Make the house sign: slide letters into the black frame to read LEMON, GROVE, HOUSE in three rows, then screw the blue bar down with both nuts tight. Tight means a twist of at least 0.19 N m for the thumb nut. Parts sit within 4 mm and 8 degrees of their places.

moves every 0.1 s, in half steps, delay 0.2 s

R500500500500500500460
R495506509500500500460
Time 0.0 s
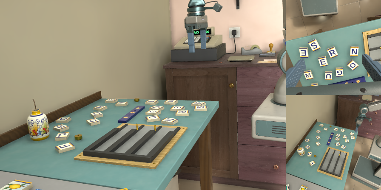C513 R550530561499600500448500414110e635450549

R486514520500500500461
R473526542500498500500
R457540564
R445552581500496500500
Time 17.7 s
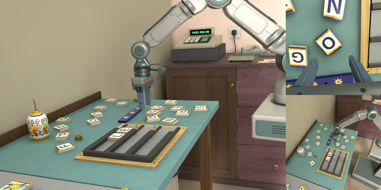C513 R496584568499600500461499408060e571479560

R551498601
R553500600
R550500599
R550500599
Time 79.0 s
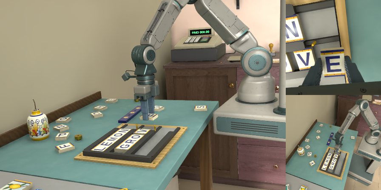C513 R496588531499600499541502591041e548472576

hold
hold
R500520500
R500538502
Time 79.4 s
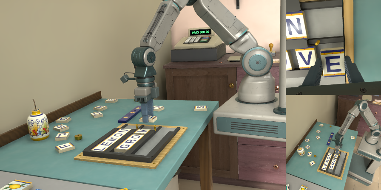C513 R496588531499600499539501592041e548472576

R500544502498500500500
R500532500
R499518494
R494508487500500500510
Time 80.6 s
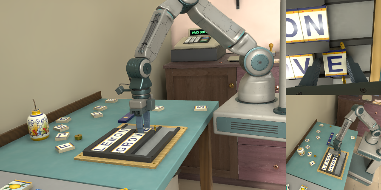C513 R492596519499600498539502592049e540480567

R514468533
R528484563
R533496575
R528502565
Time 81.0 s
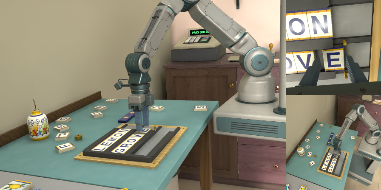C513 R493591522499600498539502592049e544475571

R517518538502500498500
R506532513
R497526494
R494512485
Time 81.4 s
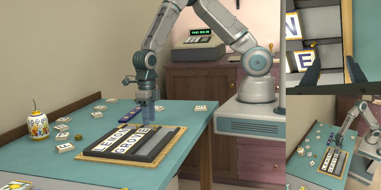C513 R497593533499600499539502592049e546474575

R491500477
R489500473
R489500479
R494500487
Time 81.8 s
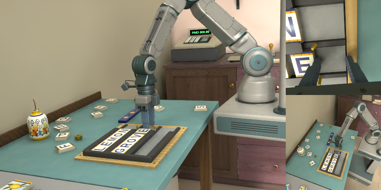C513 R496595529500600499539501592049e544476573

hold
hold
hold
R500478502
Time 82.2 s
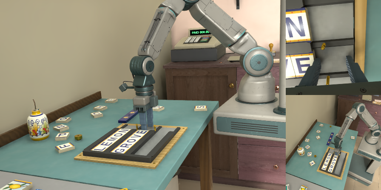C513 R495595527500600499539501592048e543477572

R499458510500506502500
R484446536500530502500
R468450564500560500511
R448466589500584498500
R441484598500598500500
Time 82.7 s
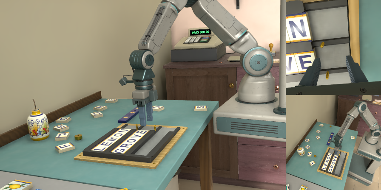C513 R493587531499600499551501586049e548472575

R440496604500602500500
R438500604500602500500
R438500604500602500500
R438500604500602500500
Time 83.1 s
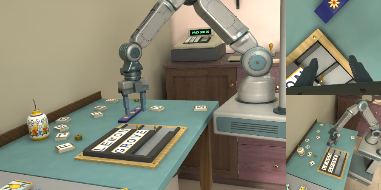C513 R481584551499600499593501536060e547473579

R440500604500602502500
R440500606500602502500
R440500604500602500500
R438500604500602500500
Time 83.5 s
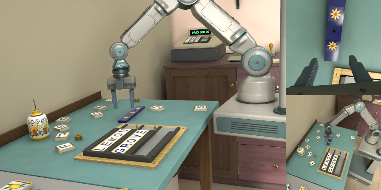C513 R469584572499600499594501466060e543478582

R438502604502602500500
R440500604502602500500
R440500602500602500500
R440502604500602502500
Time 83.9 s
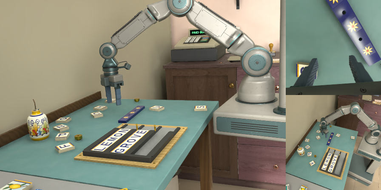C513 R456584593499600500549500413060e535488585

R440508604500602502500
R443514598500596502500
R457526574500574500500
R472532548502548500500
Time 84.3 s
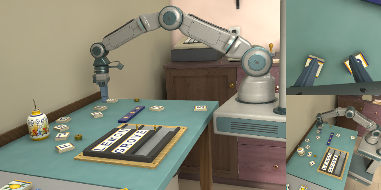C513 R446585611499600500489500401060e528500589

R487522522502524502500
R495508507
hold
hold
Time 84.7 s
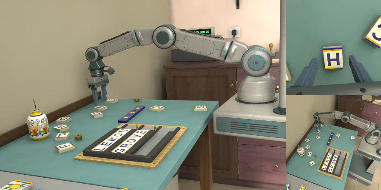C513 R439590622499600500452500412060e522515594

hold
R496506502
R493512505
R493524507498500498500
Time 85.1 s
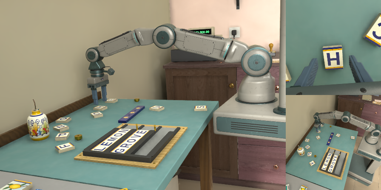C513 R439590622499600501452500412060e522516594

R495530505
R498534502
R500530498
R500518498
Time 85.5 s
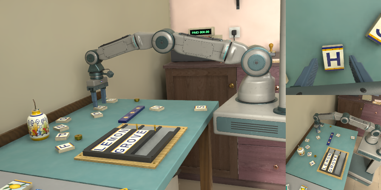C513 R438595623500600500452499412060e521522595

hold
hold
R500500500500500500460
R500500500500500500460
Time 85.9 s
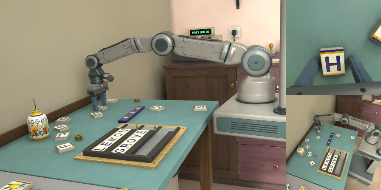C513 R438598623499600500452499412060e520523595

R500500500500500500460
R502500500500500500490
R502496502500500500490
R500478502500500500490
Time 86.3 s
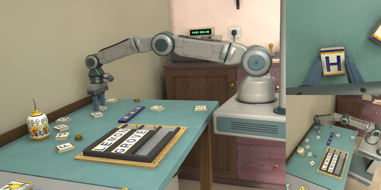C513 R438598623499600500452499412041e520523595

R502456498
R515440478
R533436454500498500500
R550450431
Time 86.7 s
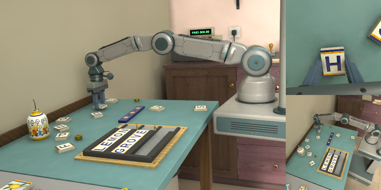C513 R438593622499600500452499412041e522517594

R563472418500498500500
R568490411500498500500
R570496411500496500500
R570500411
